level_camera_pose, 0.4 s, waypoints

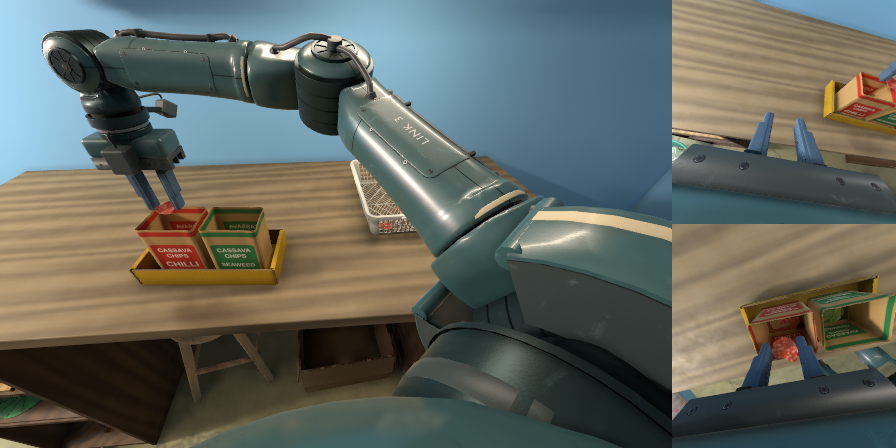R -302 253 362, 0 100 0, 100 0 2, 34. L -522 234 192, -2 69 72, 100 0 4, 30. Base. Head -41 40. Camera 411, 0 64 77, 100 0 0
R425563340500600500600500502034 L370558298498569572600500504030 B500500500 E500500

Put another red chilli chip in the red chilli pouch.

R425580341499600500600501501033 E501500
